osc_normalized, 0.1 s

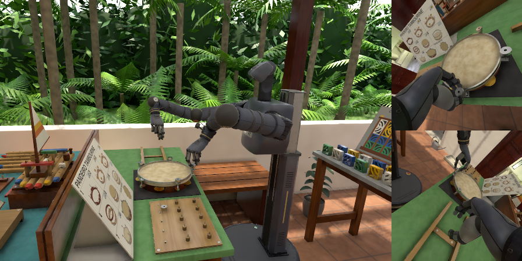R 597 -225 128, 0 0 -100, -20 98 0, 38, tips 15 20 124, 24 73 125, 6 73 125, -10 40 66, -22 39 59. L 440 103 80, 0 0 -100, -88 -48 0, 16, tips 14 -30 124, 24 -61 126, 6 -61 125, -10 -42 56, -22 -42 51. Base. Camera 652 1300 581, -17 -95 -26, -99 17 4

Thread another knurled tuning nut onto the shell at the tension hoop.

[0.000, 0.000, 0.000, 0.000, 0.000, 0.000, 0.20, 0.000, 0.000, 0.000, 0.000, 0.000, 0.000, 0.000, 0.000, 0.000, 0.000, 0.000, 0.000, 0.000, 0.000, 0.000, 0.001, 0.000, -0.012, 0.000, 0.000, 0.000, 0.98, 0.000, 0.000, 0.000, 0.000, 0.000, 0.000, 0.000, 0.000, 0.000, 0.000, 0.000, 0.000, 0.000, 0.000, 0.000, 0.000, 0.000, 0.000]
